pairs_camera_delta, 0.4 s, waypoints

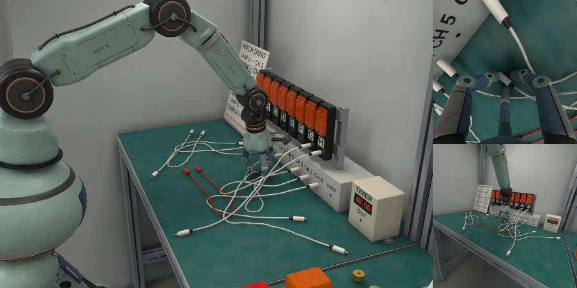R 142 82 1471, 16 85 50, -76 43 -49, 23, tips 0 -18 146, 17 10 147, -17 10 147. Base. Camera 681, -2 -92 -40

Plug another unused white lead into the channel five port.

position x=+0 y=+3 z=+1 rotation rx=-0.6 ry=+0.0 rz=+0.0 grip=+3 thumb thumb_x=+0 thumb_y=-4 thumb_z=+2 index index_x=+1 index_y=+0 index_z=+0 middle middle_x=+0 middle_y=+0 middle_z=+0 | base forward=+0 left=+0 turn_left=+0.0
